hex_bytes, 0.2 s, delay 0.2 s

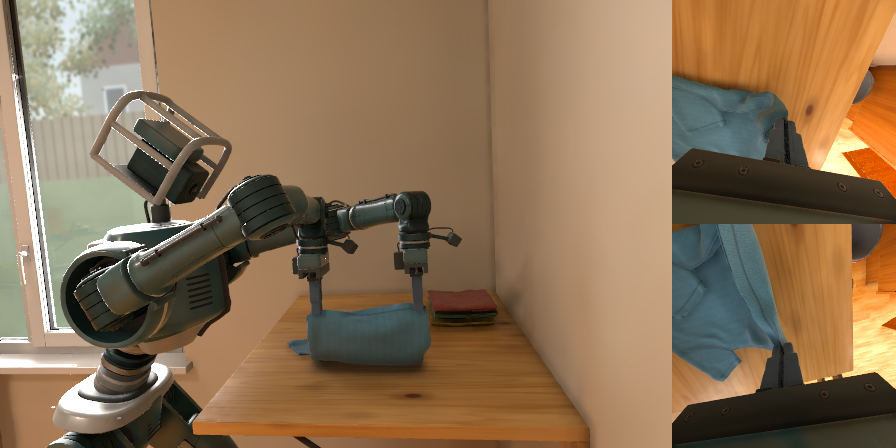R -59 293 1050, -1 100 -7, -15 -7 -99, 3. L 155 292 1031, 0 100 -8, -14 -8 -99, 4. Base. Camera 451, -1 11 99, 100 6 0

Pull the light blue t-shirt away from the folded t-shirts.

7F385D8878657F17FFF4F7EC87887C8447F67FFF38800800800
